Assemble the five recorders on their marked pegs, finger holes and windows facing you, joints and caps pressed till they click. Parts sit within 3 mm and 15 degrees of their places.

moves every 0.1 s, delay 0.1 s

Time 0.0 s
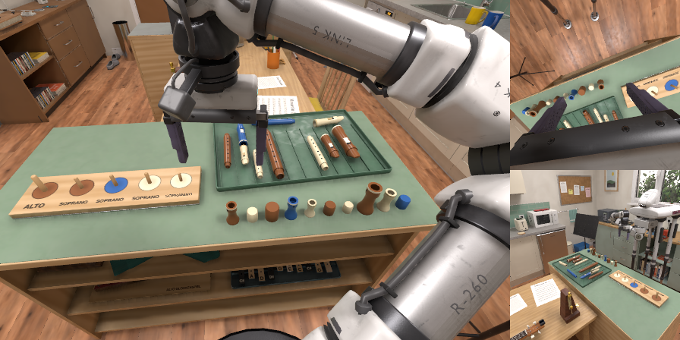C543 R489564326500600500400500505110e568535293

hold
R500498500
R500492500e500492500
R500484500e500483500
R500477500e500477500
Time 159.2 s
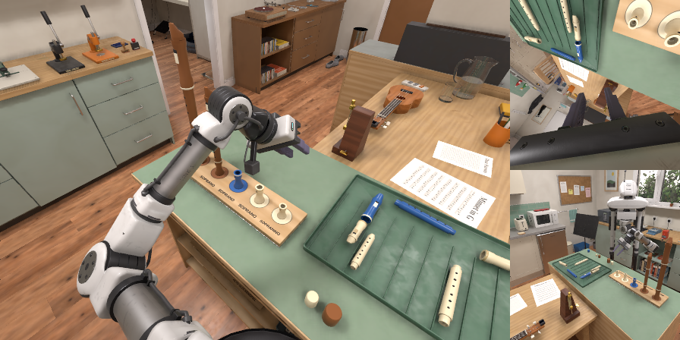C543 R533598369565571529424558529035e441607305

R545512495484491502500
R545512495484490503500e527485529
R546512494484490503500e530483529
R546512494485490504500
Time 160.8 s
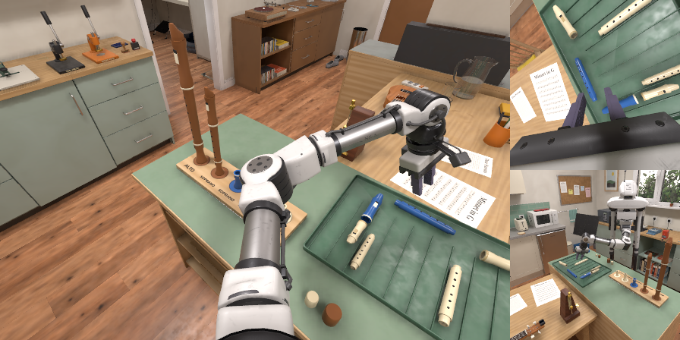C543 R616620361535593487423520439035e517587336

R547523495492491506500e559496486
R542531496493492506500
R535536497494493505500
R522536498496494503500
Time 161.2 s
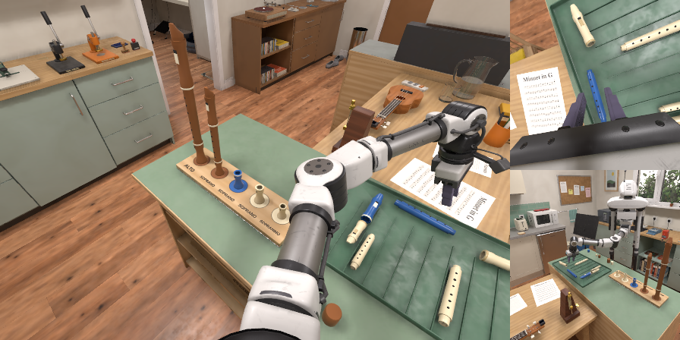C543 R635631359527594479430504428035e542587328

R510533499498496502500
R502524501
R500515501
R500507501500500500500
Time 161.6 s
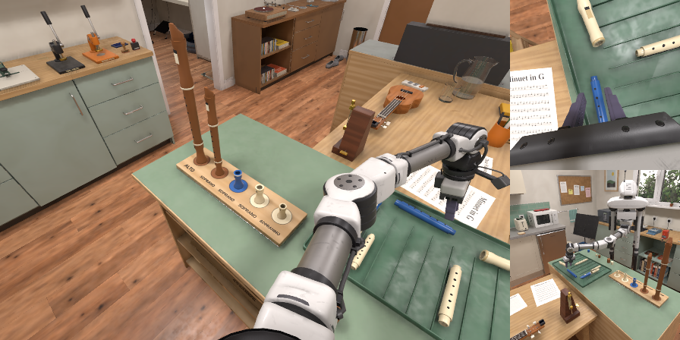C543 R639643358526594477434500425035e546591325

R500503500
hold
hold
hold
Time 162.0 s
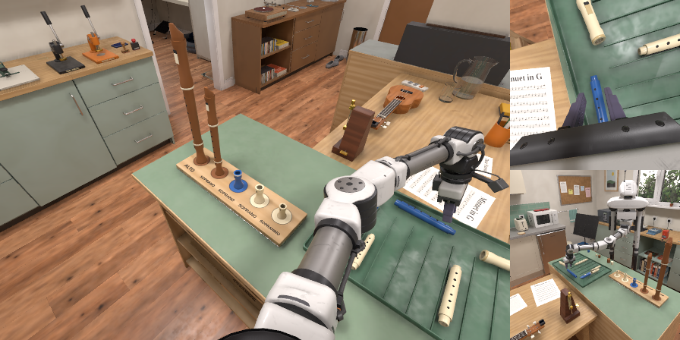C543 R639645358526594477434500425035e546591325

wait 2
R500505500
R500510500
R499516499
R499518500500501500500
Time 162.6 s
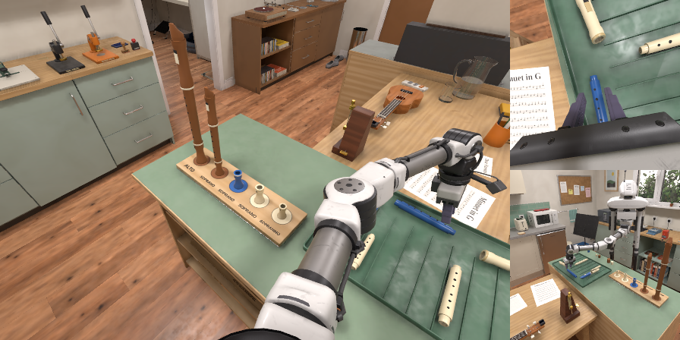C543 R639647358526594477434500425035e546593325

R500518500
R501516500
R500513500
R500508500
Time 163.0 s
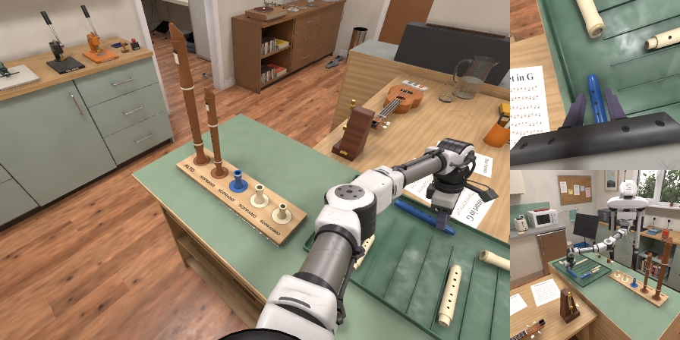C543 R639655358525594477433500426035e547596324

hold
R500501500
R500500500500500500465
hold
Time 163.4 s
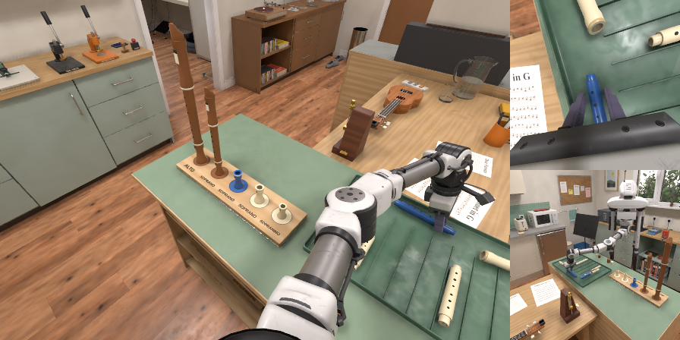C543 R639656358525594477433500426035e548597323

hold
hold
hold
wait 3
R500491500
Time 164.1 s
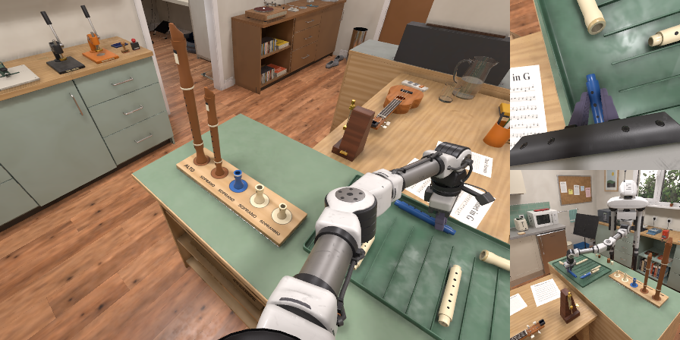C543 R639656358525594477433500426021e548597323

R499481500e494489505
R495470501502501499500
R488464503503503498500
R476464505504506495500
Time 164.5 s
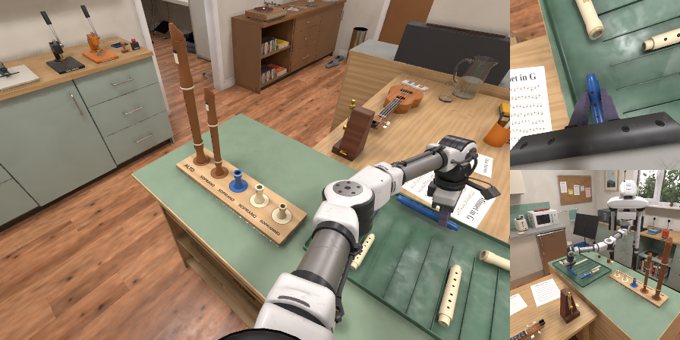C543 R637647358526594479432502426021e542592327

R464470508506508493500
R454478509509509493500e438505519
R451484509510511492500e435505514
R450490510511512492500e435508508
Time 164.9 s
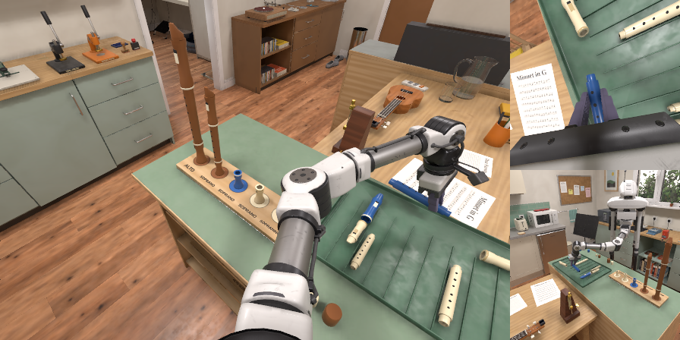C543 R622635361533593486425517436021e517594335

R449493511512513492500e437511502
R449494511514513492500e438513497
R449494510515514492500e439513492
R449495510516514492500e440514487
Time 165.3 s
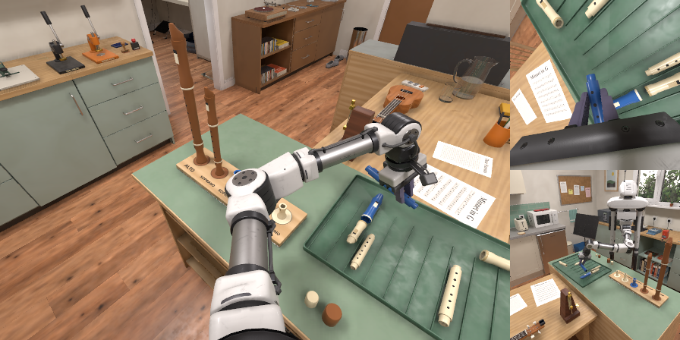C543 R600631366543590497418538456021e490599334

R449494511517514492500e443513483
R450494511518514493500e444514478
R450494511519514494500e447515474
R450494511520514494500e450516470
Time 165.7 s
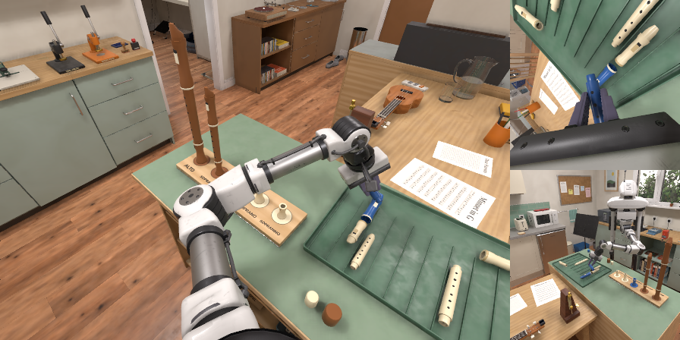C543 R578629370554584511417555486021e466605324

R449493511521514495500e454516467
R449493511522513496500e457516464
R449493511522513496500e461516461
R449493511522512497500e466517460
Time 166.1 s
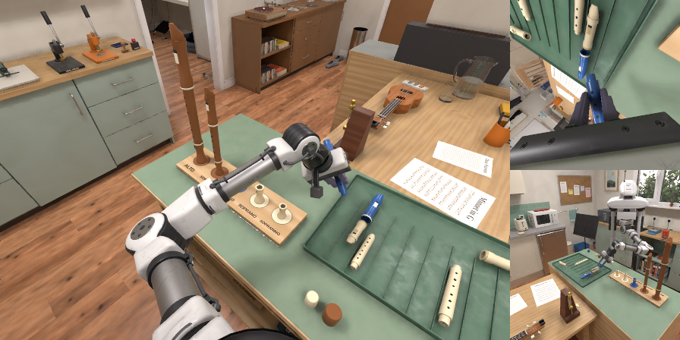C543 R556626375563574525422559520021e447612309

R449493510523511498500e471517459
R449493510523510499500e476517459
R449493511523509499500e481516460
R449493511522508500500
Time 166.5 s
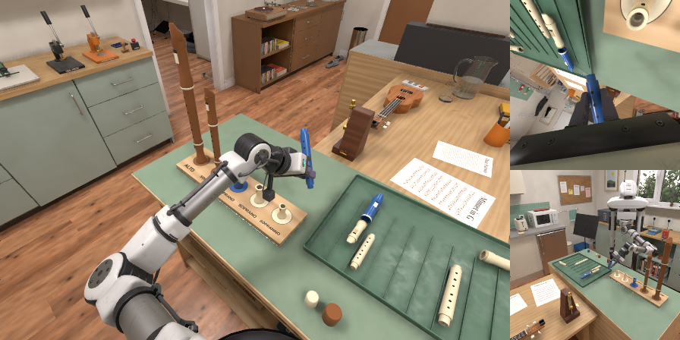C543 R534623379569562538429549551021e437620291

R448493510522508501500
R448493510521507501500
R449493511520506501500e495513473
R449494512519505501500e497510478
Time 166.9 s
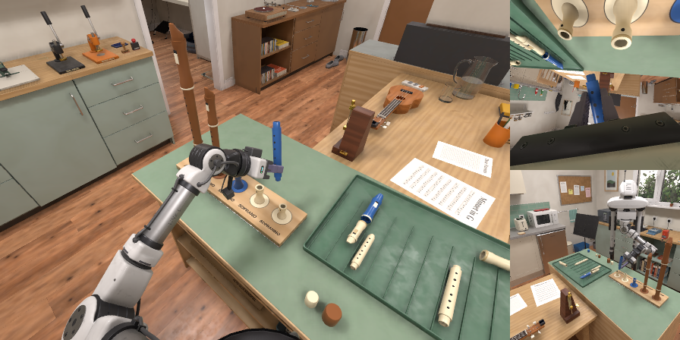C543 R509619383573547549435526572021e434626277

R449496512517504502500
R450501515516503502500
R455508519514502502500
R473515520511501501500
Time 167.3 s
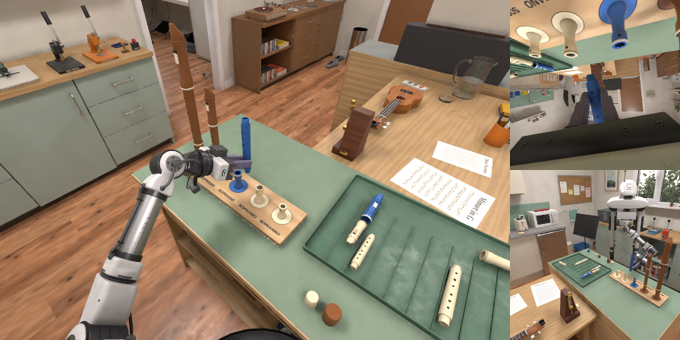C543 R487620389575537556438506578021e435631273

R493519518507501501500e508507506
R503516513
R505511508501500501500
R503505504
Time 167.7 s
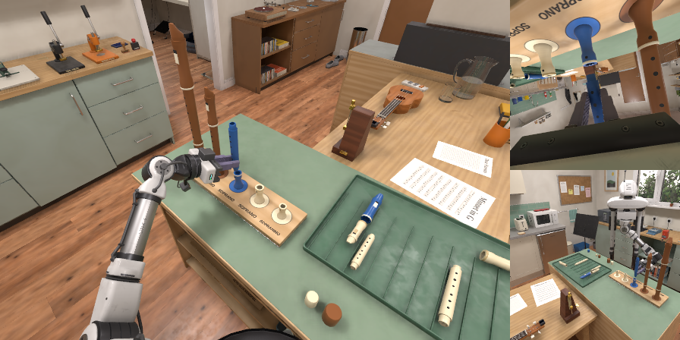C543 R486626395575534557439500579021e438633275

R501502502
hold
hold
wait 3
R500503499
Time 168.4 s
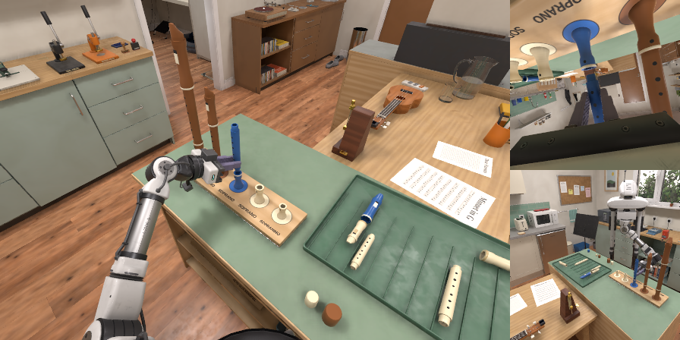C543 R486627396574534557439500579021e438633276

R500506499501500499500
R500507500
R500506500
R500505500
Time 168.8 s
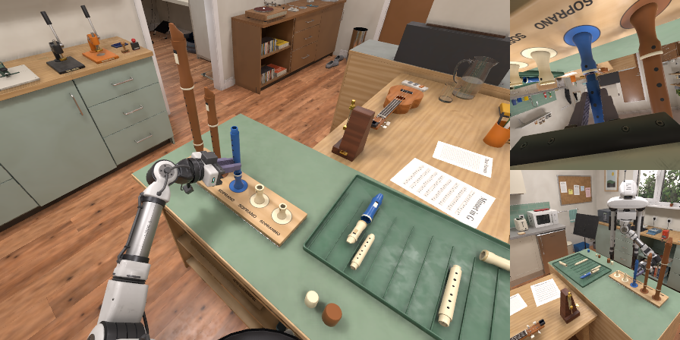C543 R486630395575533558439500579021e439635275

R500505500
R500504500
hold
hold
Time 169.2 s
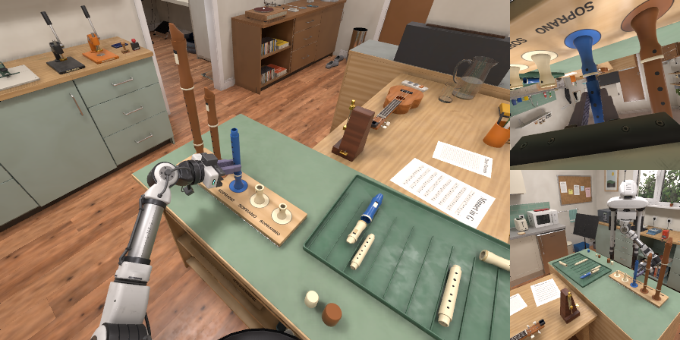C543 R486631396575532558439500579021e440636275

R500505500
R500507500499500501500
R501511501498500502500
R501514502497500503500
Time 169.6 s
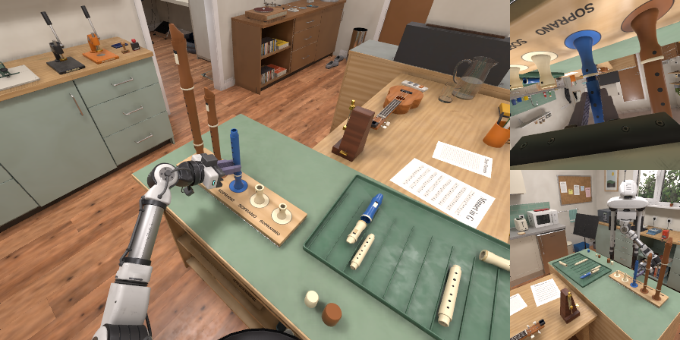C543 R486632396575532558439500579021e440636275

R502514501497500503500
R502515502497501503500
R502515502497508503500
R502515501496513503500e495486519
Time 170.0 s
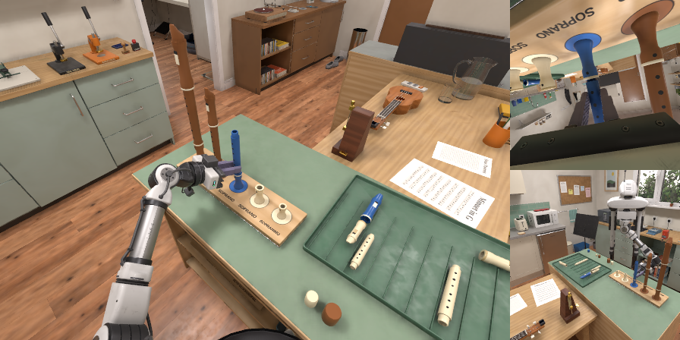C543 R486632396577533555442499581021e440636277

R502513501497510503500e495488515
hold
hold
R501505501499497501500
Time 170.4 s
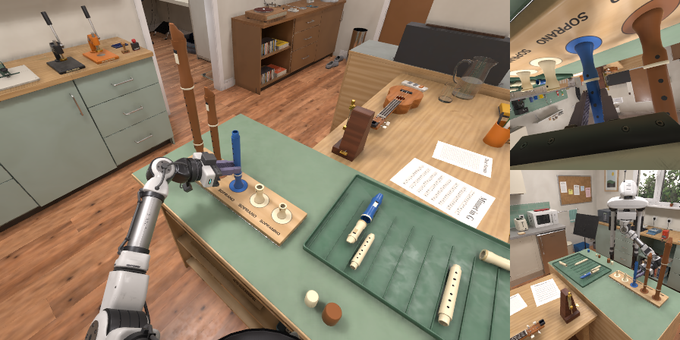C543 R487633396581534548449500586021e439632280

R500501500499494500500
R499500500500495500500
R500500500500498500516
R500500500
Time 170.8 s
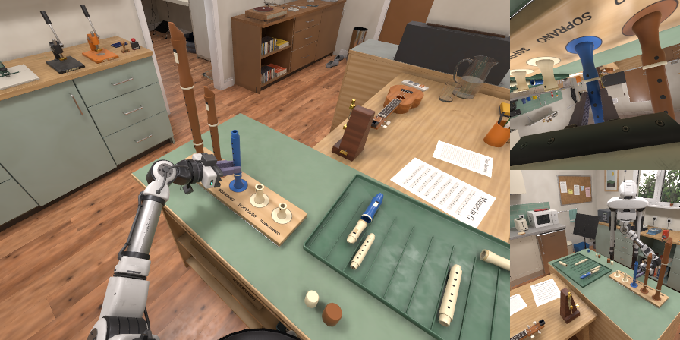C543 R486632396578534553444500583021e440634277

hold
hold
hold
hold
hold
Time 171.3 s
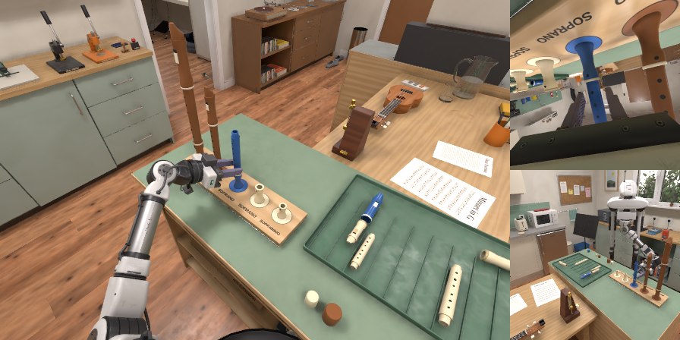C543 R486632396578534553444500583037e440634277

hold
R493497495
R485494490
R478489482499500501500
R477487474497501503500e486492481
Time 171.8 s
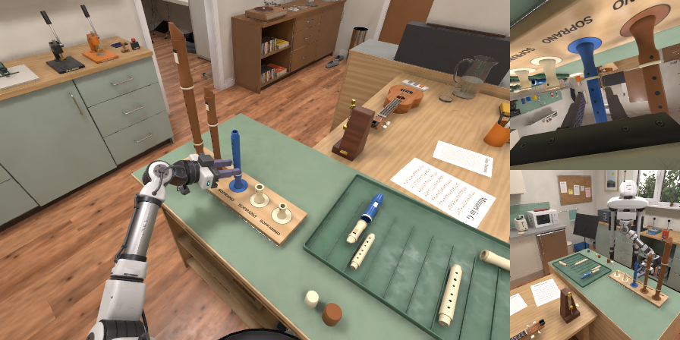C543 R482631393578534553444500583037e438634273

R491485465494500505500e484490476
R510486460491500507500e485490476
R530491464489500509500e487488486
R542495473488500511500e487483500
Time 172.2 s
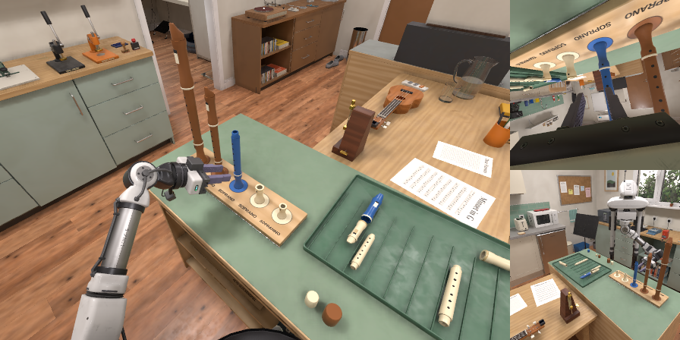C543 R482625378574545549443503582037e432630264

R549499481488500512500e488476515
R551500487487500512500e490470528
R550501492487499512500e495466540
R548502496487499513500e501465548
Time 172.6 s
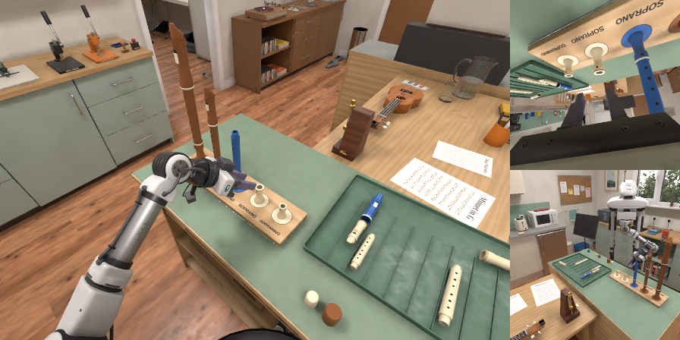C543 R503624371565565539442509581037e427618275

R546503498487499513500e508463553
R545502499487498513500e515463555
R544502499487497513500e522465555
R543502499487498514500e529464555
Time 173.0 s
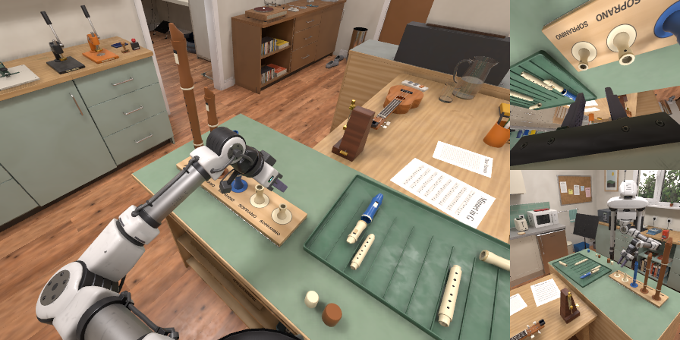C543 R525625370548585524437514577037e433602298

R543502499488498514500
R543501499488497514500
R543501499488497514500
R544501500488498514500e556473542
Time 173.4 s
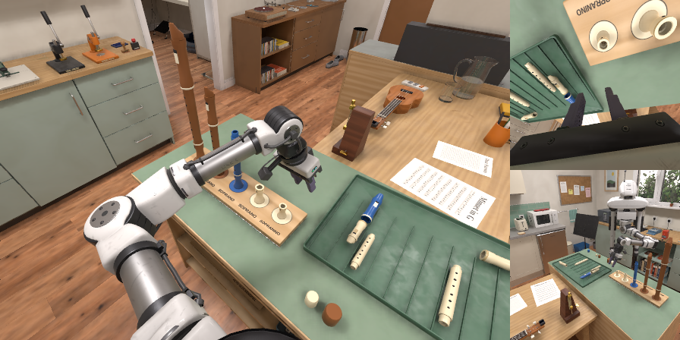C543 R541626370531595510432514572037e451589320

R545500499489498515500e561474537
R546500499490497515500e565478531
R548500499490497515500e573484526
R549502500490497515500e576485520
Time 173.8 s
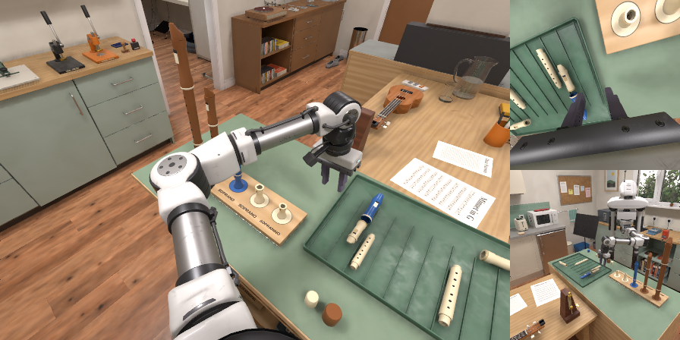C543 R561626370509599494427511568037e479580334

R550505499490497514500
R549509500491498513500
R546518500493498512500
R540527500494498510500
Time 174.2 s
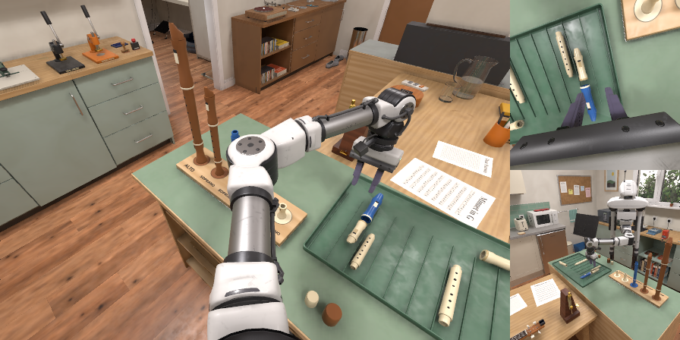C543 R582629370489597479423505564037e513578337

R525532500496499508500
R510531500498500505500
R502524501499500502500e510508496
R500515501
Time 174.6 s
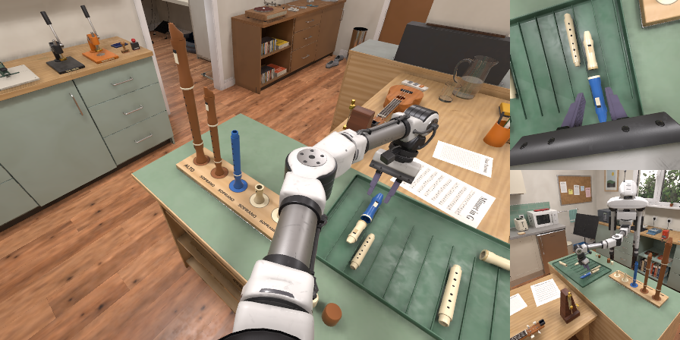C543 R590641369480594473422501562037e529583334

R500508500
hold
hold
hold
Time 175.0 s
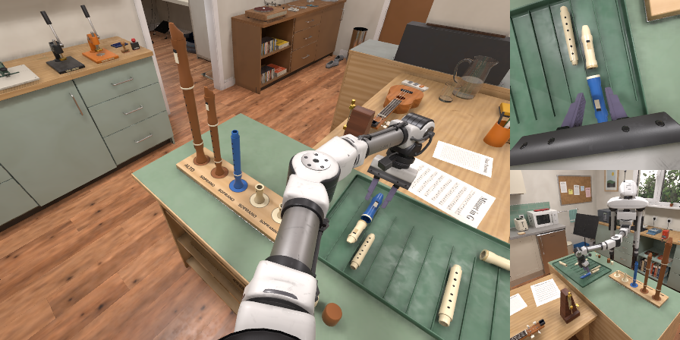C543 R591644369480594473422501562037e528583334

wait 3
R500505500
R501511500
R501516500
R500518500
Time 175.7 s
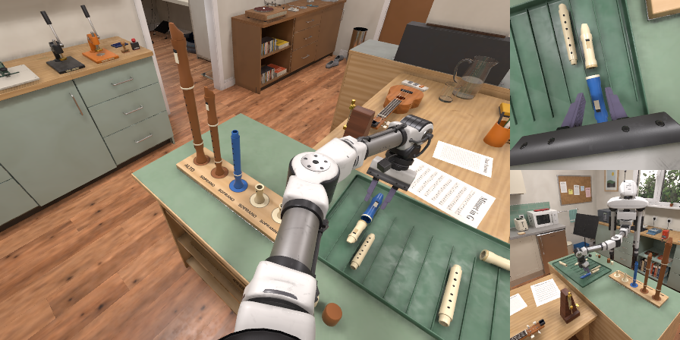C543 R591647369480594473422501562037e529586333

R500518500
R500517500
R500512500
R500508500
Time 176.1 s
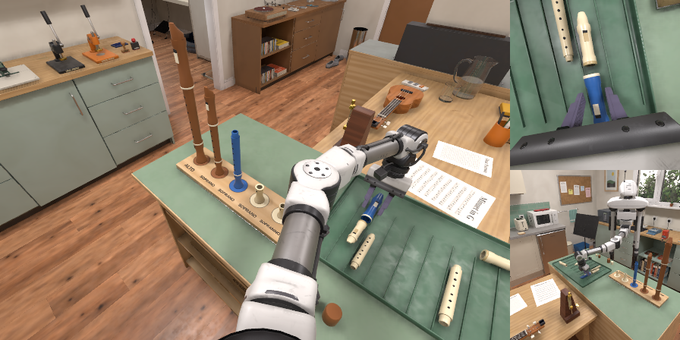C543 R591655369480594473422501562037e530589333

R500504500
hold
hold
R500499500500499500463
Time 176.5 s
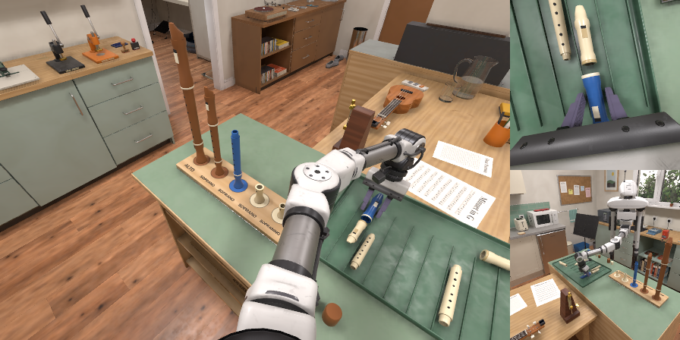C543 R591656369480594473422501562037e530590332

hold
R500500501500500500500
hold
hold
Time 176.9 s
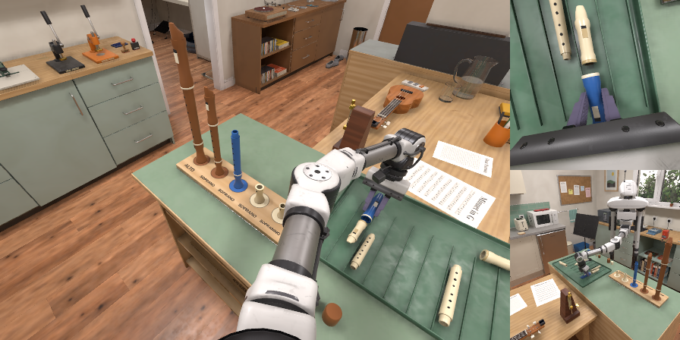C543 R591656370480594473422501562025e530590332

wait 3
R500492500
R499481500
R496469500501500499500e489484506
R492463501502501497500e478480508
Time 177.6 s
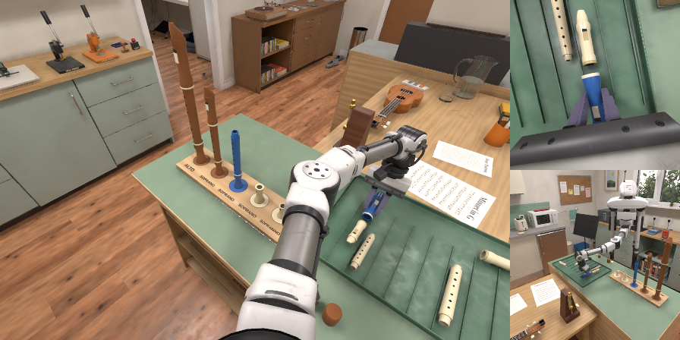C543 R590649369480594473422501562025e528586333

R482460504504501494500e459480510
R473461505506501491500e443482510
R465464507507501488500e433484507
R461468507508502487500
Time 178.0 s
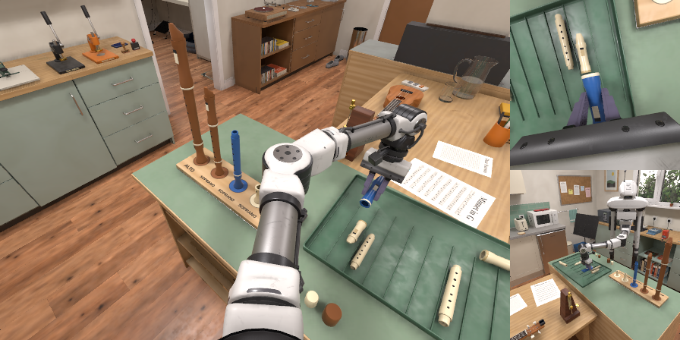C543 R582634371490598481423504563025e506578337

R459472508510502486500
R459476508510503486500
R459478508510503486500
R461479508511502486500e439504481
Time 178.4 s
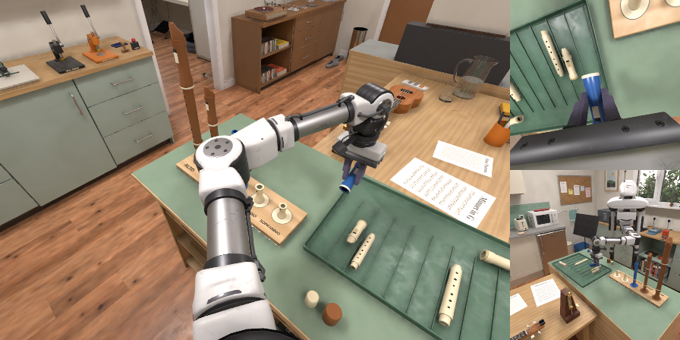C543 R564622374510599496427510567025e477578333

R462479508511502486500e442506477
R463480508511502486500e448510475
R464481508512502486500e450514471
R464480508512502486500
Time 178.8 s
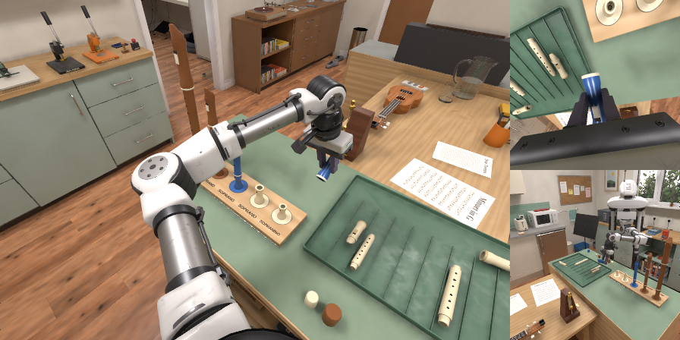C543 R548614378530595512431513571025e454582322

R464479508512502487500
R464480507512502487500
R464479507513502487500
R463478507513502487500e472523466
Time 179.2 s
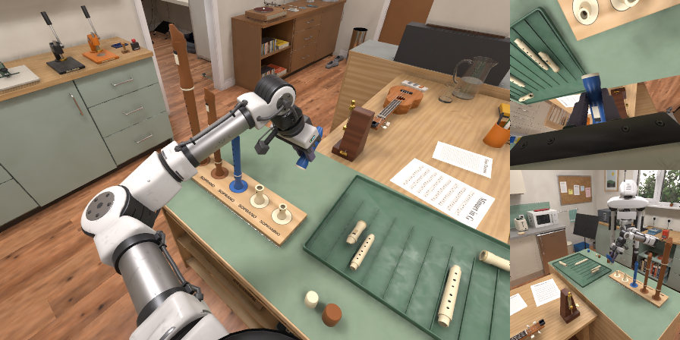C543 R532605381548583528435512575025e439592308

R462478508513502487500e477523467
R460477508513501487500e482526468
R459476508513501487500e487527470
R457475507513501488500e491526473
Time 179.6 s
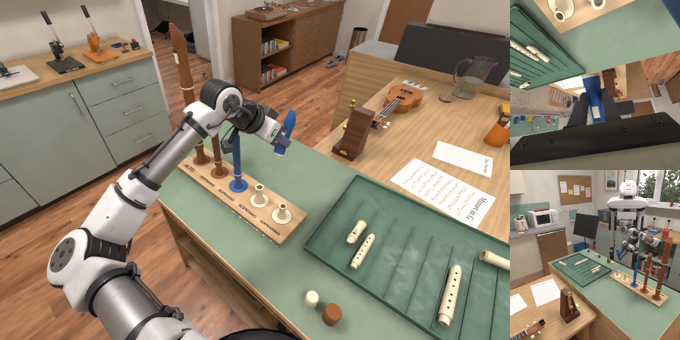C543 R515595384563565542439508579025e431602295

R455475508513501488500e494523476
R454476510512501489500e497520481
R454479513511500490500e500516488
R457485516510500491500e502513494
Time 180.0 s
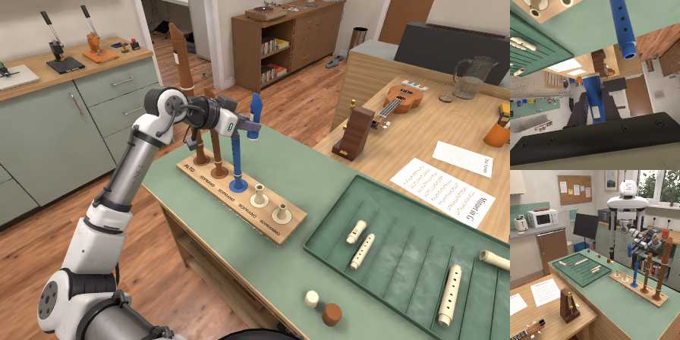C543 R496584387573545552441503581025e429611287

R473499519507500493500
R491511519504500496500
R503514514502499498500
R505510508
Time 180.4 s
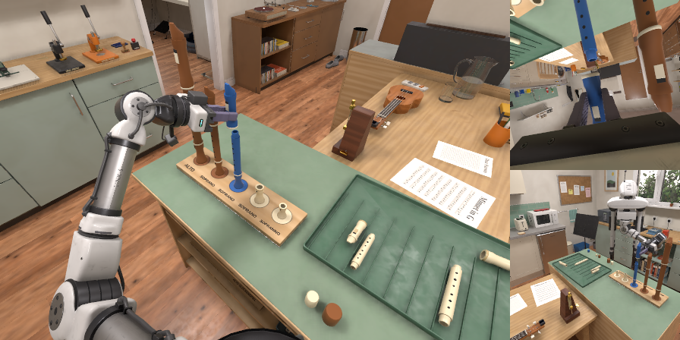C543 R486585395576533556441501580025e432615287

R504505504
hold
hold
hold
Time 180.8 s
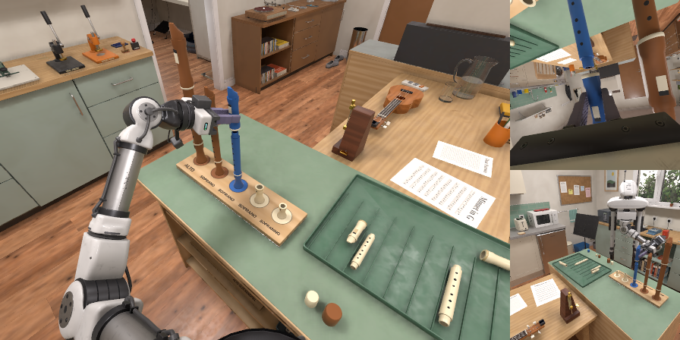C543 R487587396576533556440501580025e433616288

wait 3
R500504500
R500507500501499500500
R500507500
R500505500
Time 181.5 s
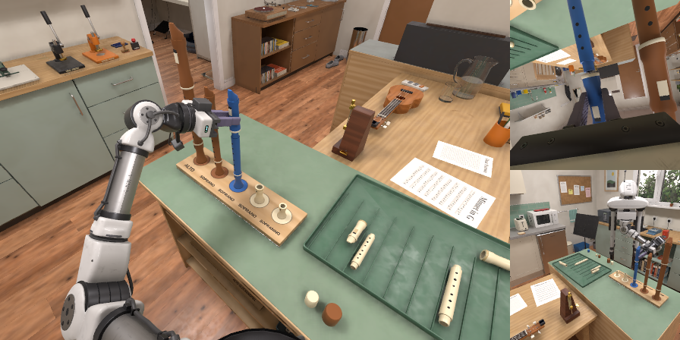C543 R487589396575533557440500580025e433618287

R500505500
R500506500
hold
hold
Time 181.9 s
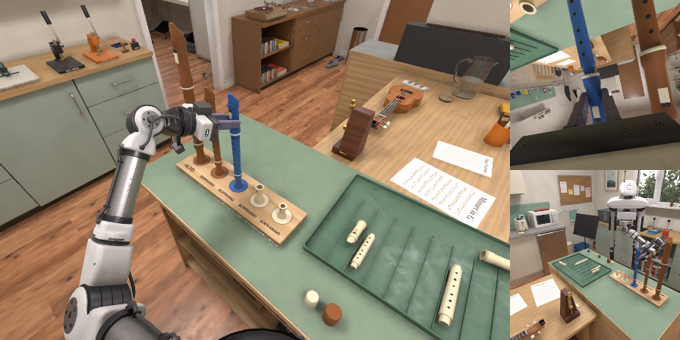C543 R487591396575533557440500580025e434620287

hold
R500505500
R500509500
R500511501499500501500
R501510501e498499497
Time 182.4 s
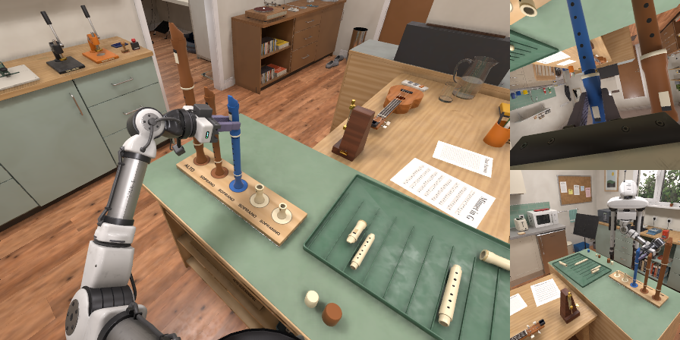C543 R487593396575532557440500580025e435621286

R501511501498500502500e498498498
R501510501
R501509501498500502500
R501509502
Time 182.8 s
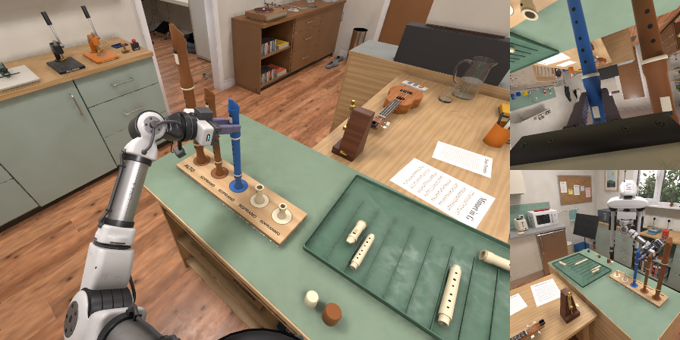C543 R487594396575533557439500580025e434621286

hold
hold
R500505501499500501500
R499502501500500500515
R499501501
